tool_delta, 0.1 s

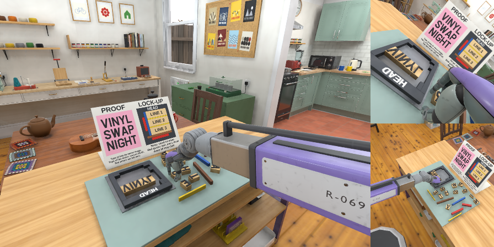R -43 474 615, -2 100 0, -58 -1 82, 14, tips 15 25 122, 15 71 123, 6 36 87, -9 31 78, -18 32 70. Base. Camera 550, 0 38 92, 100 -1 0

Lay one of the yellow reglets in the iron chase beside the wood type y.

R465452505501499500493t500504500i500492499m500500500r500500500l500500500
